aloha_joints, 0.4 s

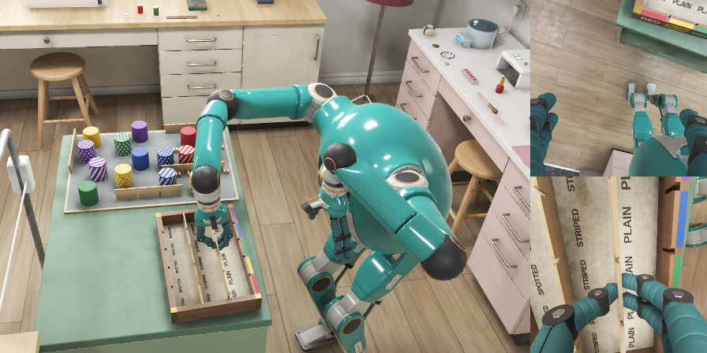R joints 126 34 -90 74 -69 83 76, 529 23 76, -12 2 -99, -97 20 12, 0, tips 0 -7 145, 12 8 146, -12 8 146. L joints 116 94 -47 130 -53 106 -18, 330 251 247, -1 -1 -100, 0 -100 1, 126, tips 0 75 145, 12 -74 147, -12 -74 147. Torso joints 380. Base. Camera 953 1077 1242, -37 -69 -63, -90 43 6
[2.021, 1.640, -0.823, 2.273, -0.927, 1.858, -0.307, 1.00, 0.000, 0.075, 0.145, 0.012, -0.074, 0.147, -0.012, -0.074, 0.147, 2.193, 0.587, -1.563, 1.286, -1.198, 1.453, 1.327, 0.00, 0.000, -0.007, 0.145, 0.012, 0.008, 0.146, -0.012, 0.008, 0.146, 0.380, 0.000, 0.000, 0.000]

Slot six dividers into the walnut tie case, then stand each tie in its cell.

[2.020, 1.640, -0.823, 2.273, -0.927, 1.858, -0.308, 1.00, 0.000, 0.075, 0.145, 0.012, -0.074, 0.147, -0.012, -0.074, 0.147, 2.182, 0.574, -1.571, 1.275, -1.206, 1.450, 1.326, 0.00, 0.000, 0.020, 0.128, 0.012, -0.014, 0.134, -0.012, -0.014, 0.134, 0.380, 0.000, 0.000, 0.000]
